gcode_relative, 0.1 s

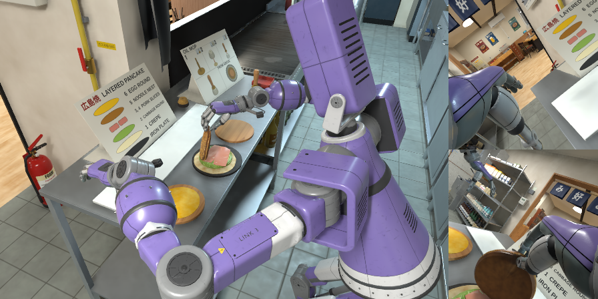R 567 -104 163, 37 44 -82, 52 63 57, 1, tips 16 41 123, 21 57 125, 4 57 126, -12 52 122. L 602 336 190, 34 0 -94, -94 0 -34, 96, tips 15 12 123, 21 -106 124, 4 -106 125, -13 -107 122. Base. Camera -31 699 824, 44 -67 -60, -83 -56 2

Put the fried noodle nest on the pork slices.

T1 G91 G1 X-7.1 Y-8.3 Z-6.5 A0.0 B0.0 C0.0 S0.0
